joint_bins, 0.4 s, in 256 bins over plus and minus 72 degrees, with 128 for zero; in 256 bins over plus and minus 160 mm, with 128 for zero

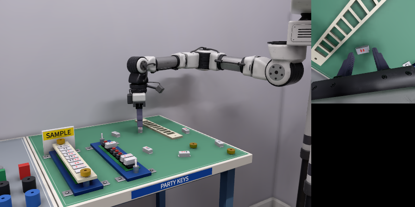R joints 27 94 -90 94 -85 89 -140, 743 190 860, -2 1 -100, -46 89 2, 46. Torso joints 580. Base. Camera 239 1177 1186, 39 -89 -22, -92 -40 -1

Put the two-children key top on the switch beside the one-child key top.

128 126 126 128 126 126 128 106 128 128 128 128
